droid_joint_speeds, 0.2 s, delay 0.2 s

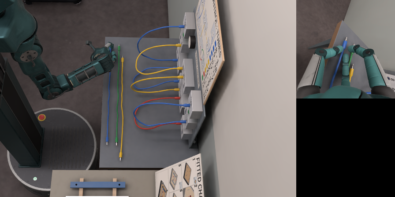R joints -25 -1 104 46 -101 14, 361 302 840, 34 73 -59, 91 -11 40, 16, tips 0 -17 152, 14 8 153, -15 8 152. Torso joints 686. Base. Camera 426 -769 2428, 7 45 -89, 100 -3 6

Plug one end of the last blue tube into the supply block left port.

[0.01, -0.01, -0.01, 0.00, 0.01, -0.02, 0.98, 0.000, 0.011, 0.000, -0.013, -0.007, 0.004, 0.010, -0.006, 0.000, 0.000, 0.000, 0.000, 0.00]
